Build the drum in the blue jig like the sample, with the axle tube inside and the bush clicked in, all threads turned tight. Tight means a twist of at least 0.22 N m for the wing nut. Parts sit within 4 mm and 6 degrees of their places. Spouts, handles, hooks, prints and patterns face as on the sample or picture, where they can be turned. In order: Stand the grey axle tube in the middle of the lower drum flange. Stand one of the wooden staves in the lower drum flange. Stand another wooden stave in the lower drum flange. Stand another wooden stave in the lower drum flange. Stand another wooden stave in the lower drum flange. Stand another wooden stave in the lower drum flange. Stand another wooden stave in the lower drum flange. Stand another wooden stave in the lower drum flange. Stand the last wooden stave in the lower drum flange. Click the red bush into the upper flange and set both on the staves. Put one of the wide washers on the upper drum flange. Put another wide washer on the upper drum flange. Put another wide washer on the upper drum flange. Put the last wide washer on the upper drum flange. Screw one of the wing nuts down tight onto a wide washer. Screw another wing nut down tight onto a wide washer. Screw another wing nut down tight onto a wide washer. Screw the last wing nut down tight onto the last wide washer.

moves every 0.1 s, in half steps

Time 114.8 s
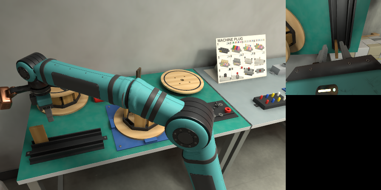C537 R408647398500600501544500410040

R427510459500528502500
R448506471500520500500
R472502484500512500500
R488500492
hold
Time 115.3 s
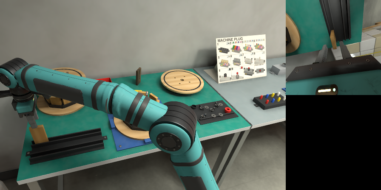C537 R397649392501600500530500405040

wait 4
R504496500
hold
R506496502
hold
R504496500
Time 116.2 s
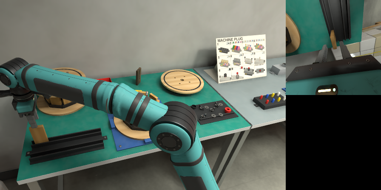C537 R397649393500600500530500405040

hold
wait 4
R502514500500500500494
R502530500
R500546500500502500500
R500550498
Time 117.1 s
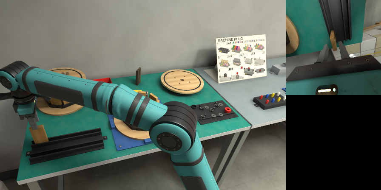C537 R397652393500600500530500405034

R500544498
R502534498
hold
hold
R504500500
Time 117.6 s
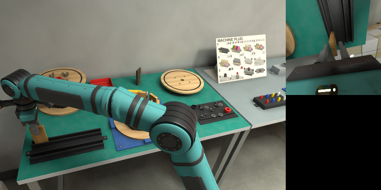C537 R396660392500600500529500404034

hold
hold
hold
R502496498500500502466
hold
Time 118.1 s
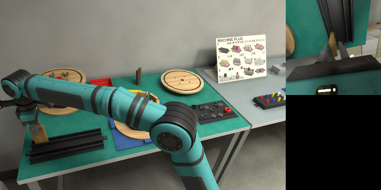C537 R396660392500600500529500404033

hold
hold
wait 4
R504470500
R510444502500504500500
R540428513500514500500
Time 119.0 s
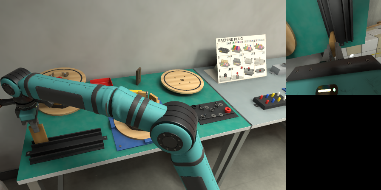C537 R396658392500600500529500404013

R578434525500526500500
R611452538500538500500
R629468542500544500500
R637480544500548500500
R639486544500548498500
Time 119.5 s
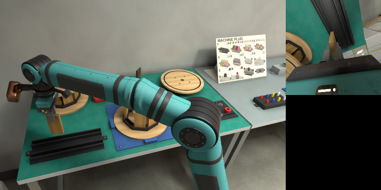C537 R416648399500600500505500400013

R641486546502548498500
R639486546502548500500
R639484546502550500500
R639484546500550500500
R641486546500550498500
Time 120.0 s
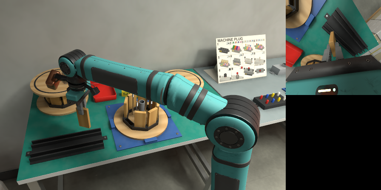C537 R444646408499600500470500405013

R641486544500548498500
R641486544500548498500
R639486544502548500500
R639486546502548500500
R637488544502548500500
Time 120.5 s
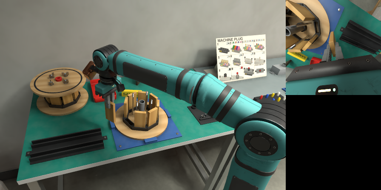C537 R472643418499600500440500420013

R621504540500542498500
R598522532500534498500
R560536521500520498500
R530540510
R510528502
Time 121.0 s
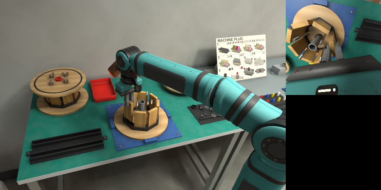C537 R490648424500600500424500435013

hold
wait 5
R500498498
hold
hold
hold
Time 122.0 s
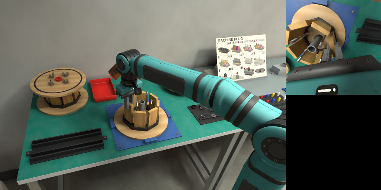C537 R490650424500600500424500435013

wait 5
R502500498
R502504498
R502508498
R502512498
R502512498
R502514498
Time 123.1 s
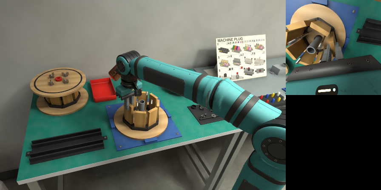C537 R490652424500600500424500435013

R502512498
R502514498
R502512498
R500512498
R500512498
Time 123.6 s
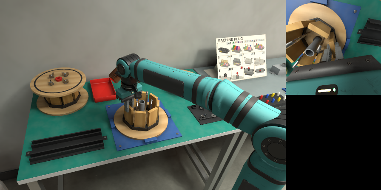C537 R490655423500600500424500435013

R502512500
R502508500
hold
hold
R502498498500500500515
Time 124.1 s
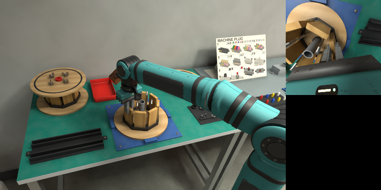C537 R490657424500600500424500435013

hold
hold
hold
R502472498
R502440498
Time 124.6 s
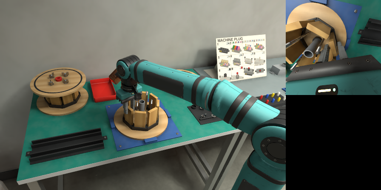C537 R490655423500600500424500435028

R502402498
R504378500
R518372504
R540384509
R576430517
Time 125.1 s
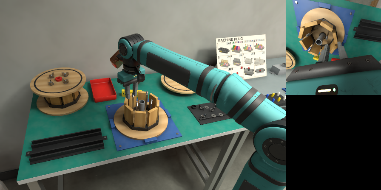C537 R494633424500600500424500435028

R606480524500500500524
R628520530
R636536532
R635540534
R635542534
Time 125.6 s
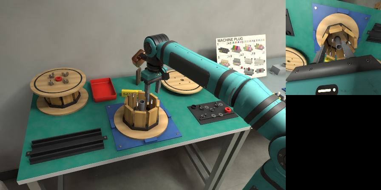C537 R519636431499600500424499436052

R636542532
R636544532
R638542532
R638542532
R638542532
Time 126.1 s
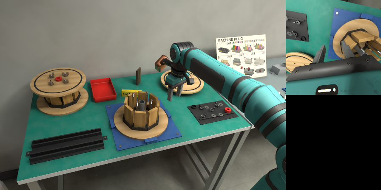C537 R546645437499600499424499436052

R636542532
R636542532
R635544534
R636542532
R636544532
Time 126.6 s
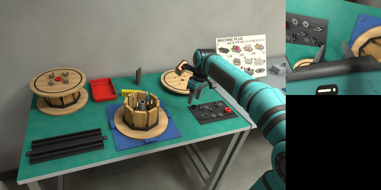C537 R573654444499600500424499436052

R636542532
R638542532
R637542534
R638544532
R635544534
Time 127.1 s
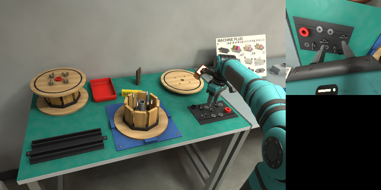C537 R600663451499600500424499436052

R634542532
R624538530
R612534526
R588526519
R564518515
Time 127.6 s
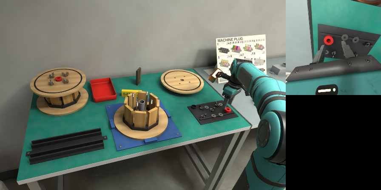C537 R623670457499600500424499436052

R538510507
hold
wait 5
R498498498
hold
hold
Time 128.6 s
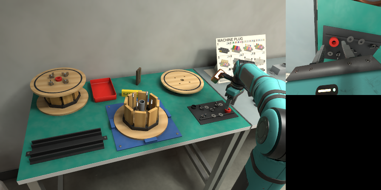C537 R626671457500600500424500436052

hold
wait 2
R498512494500500500491
R498526492
R498534492
R498532494
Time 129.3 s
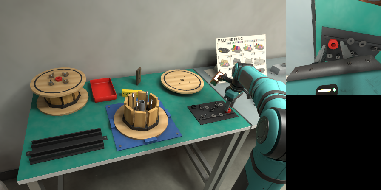C537 R626676457500600500424500436043

R500520496
R500510498
hold
hold
hold
R500496498500500500460
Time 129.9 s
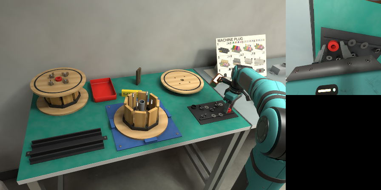C537 R626678457500600500424500436043

R500496498500500500460
R500498498502500500460
R498498496502500500490
R498498496500500500490
R498498496500500500490
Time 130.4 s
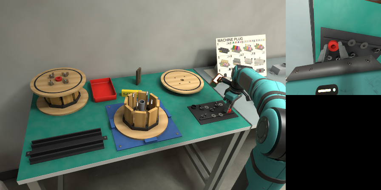C537 R626678457500600500424500436031

R500498498
hold
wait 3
R500472498
R496448502
R478428524
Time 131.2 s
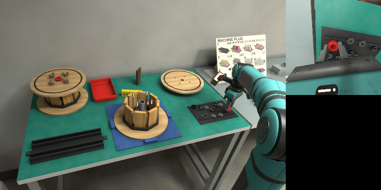C537 R626675457500600500424500436031

R457430549
R435450577
R421468595
R412482603
R410486605
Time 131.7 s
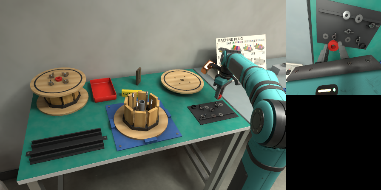C537 R612665474500600500424500436031

R410486605
R410486605
R410488605
R410488605
R410488605
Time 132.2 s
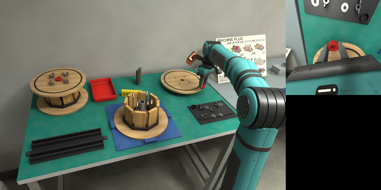C537 R594663496500600500424500436031

R410486605
R410486605
R412488601
R421498591
R433508577
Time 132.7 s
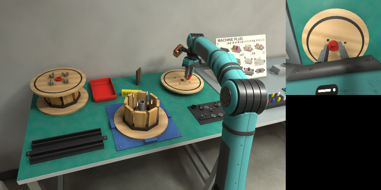C537 R577662517500600500424500436031

R455522551
R476528528
R492522510
hold
R498502498
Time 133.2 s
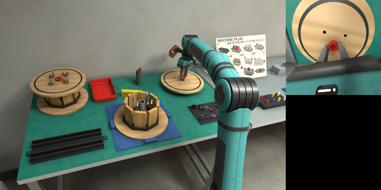C537 R572666522500600500424500436031

hold
hold
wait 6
R498498502
R496498506
hold
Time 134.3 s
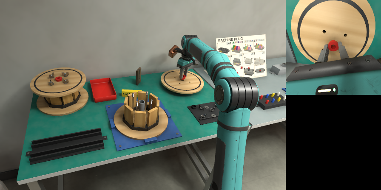C537 R572666523500600500424500436031

hold
hold
R500494498
hold
R500496498
R500500498
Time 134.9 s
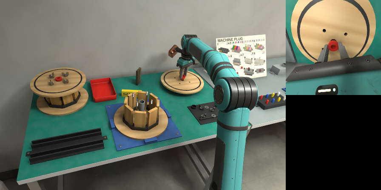C537 R572666523500600500424500436031

R500504496
R500508496
R500510496
R500512498
R500512498
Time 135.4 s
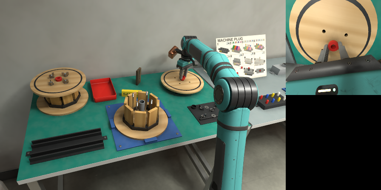C537 R572668523500600500424500436031

R500514498
R500512498
R500512496
hold
R500496498
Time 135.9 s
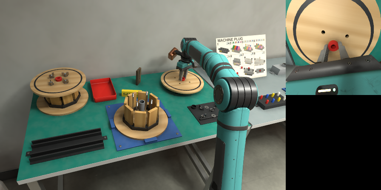C537 R572671523500600500424500436031

hold
hold
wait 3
R500504498
R500510498
R500518498
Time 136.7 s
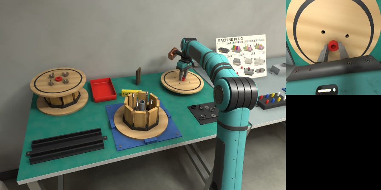C537 R572671523500600500424500436031

R500522498
R498524498
hold
R500520498
hold
hold
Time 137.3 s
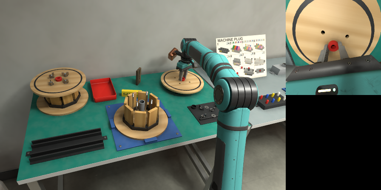C537 R572671523500600500423500436031

R500510498
R500500498
R500494498
R500490498
R500486498
R500482496
R500478496
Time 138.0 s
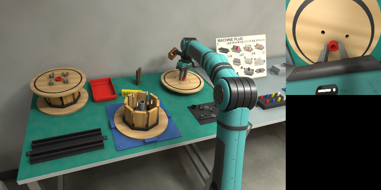C537 R572671523500600500424500436031

R500478496
hold
hold
hold
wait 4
R498466494
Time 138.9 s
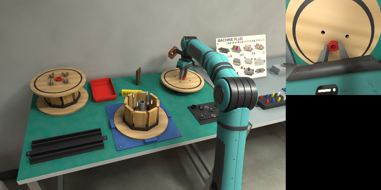C537 R572669523500600500424500436031

R494434490
R482396476
R471378460
R451384437
R437400417
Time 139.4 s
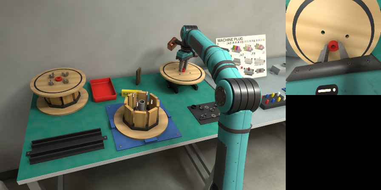C537 R567650516500600500424500436031

R424426399
R416448387
R412466383
R412472381
R410474381
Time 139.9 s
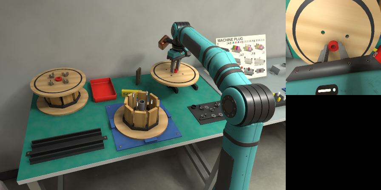C537 R551641497500600500424500435031

R410474379
R410476379
R410476379
R410476381
R410476381
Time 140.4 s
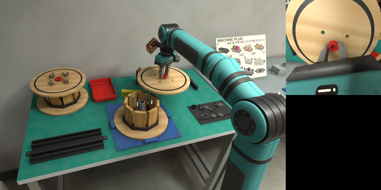C537 R533637473500600500424500436031

R410476381
R410476379
R410476379
R412478381
R418486391
